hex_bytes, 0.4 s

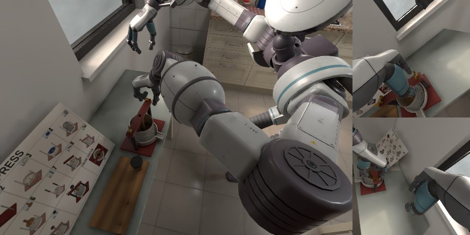R -143 390 750, 0 100 -1, -87 0 -50, 41, tips 21 27 153, 30 89 154, 6 89 154. L -121 528 538, -1 100 0, 93 1 -36, 29, tips 22 -24 153, 22 -93 155, 9 -54 92. Base. Camera 715, 2 77 64, 100 -2 0

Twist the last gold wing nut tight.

800800800800800800A608008008008008008008008008009B18908027F37FF7B4C0F800800800800800800800800800800800800
